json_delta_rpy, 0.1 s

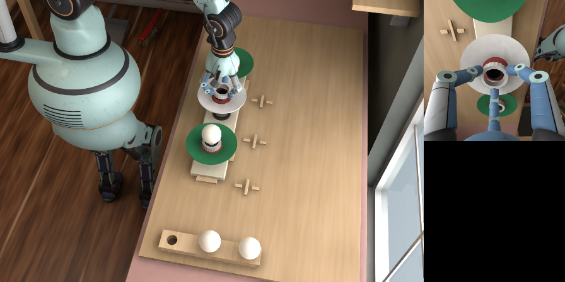R -78 -432 143, 0 -1 -100, 52 86 0, 46, tips 0 -31 146, 27 16 146, -26 15 145. Base. Camera -1001 -625 1187, 57 14 -81, 23 -97 -1

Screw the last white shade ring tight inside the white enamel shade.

{"arm": {"position": {"x": -0.1, "y": 0.0, "z": -2.1}, "rotation": {"roll": 0.0, "pitch": 0.0, "yaw": -3.0}, "grip": 0.22}}
